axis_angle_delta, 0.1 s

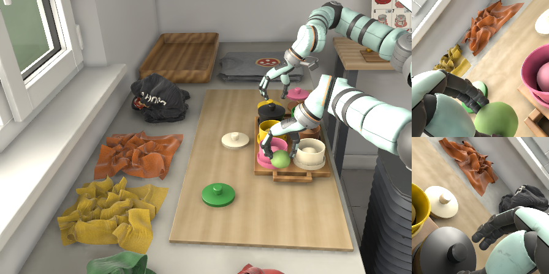R 537 -148 128, 0 0 -100, 100 6 0, 38, tips 13 14 104, 20 64 105, 5 65 105. L 533 156 117, 1 0 -100, -100 5 -1, 38, tips 13 -13 105, 19 -63 106, 5 -63 106. Base. Camera 603 987 690, 12 -84 -53, -99 -11 -5

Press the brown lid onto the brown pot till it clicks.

right position: -2.2 -3.3 0.6; rotation: 0.00 0.01 1.00 7.5; gripper: 3.6; thumb: 0.0 0.2 0.0; index: 0.0 -0.2 0.0; middle: 0.0 -0.3 0.0
left position: -1.3 -4.6 2.2; rotation: 0.00 0.34 -0.94 1.6; gripper: 2.3; thumb: 0.0 -0.7 -0.1; index: 0.0 0.3 0.0; middle: 0.0 0.5 -0.1
